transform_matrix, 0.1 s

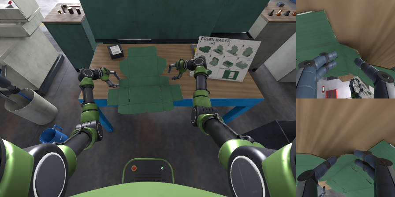R 755 -181 899, 17 41 -90, -66 -63 -41, 40, tips 0 -29 146, 12 28 147, -12 28 147. L 693 231 886, 10 -58 -81, 97 -12 21, 40, tips 0 29 145, 12 -28 147, -12 -28 146. Base. Head 0 58. Camera 104 0 1597, 53 0 -85, 0 -100 0
right matrix: 0.733 -0.659 0.167 0.755 -0.659 -0.629 0.411 -0.181 -0.166 -0.412 -0.896 0.899; gripper: 0.040; thumb: 0.000 -0.029 0.146; index: 0.012 0.028 0.147; middle: -0.012 0.028 0.147
left matrix: 0.224 0.969 0.104 0.693 0.807 -0.124 -0.578 0.231 -0.547 0.214 -0.809 0.886; gripper: 0.040; thumb: 0.000 0.029 0.145; index: 0.012 -0.028 0.147; middle: -0.012 -0.028 0.146
base: 0.000 0.000 0.000
head: 0.000 1.012

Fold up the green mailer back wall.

right matrix: 0.488 -0.865 -0.113 0.744 -0.693 -0.463 0.553 -0.173 -0.531 -0.191 -0.826 0.893; index: 0.012 0.029 0.147; middle: -0.012 0.029 0.147
left matrix: 0.096 0.995 -0.015 0.707 0.730 -0.081 -0.678 0.237 -0.676 0.054 -0.735 0.884; middle: -0.012 -0.028 0.147
head: -0.002 1.013
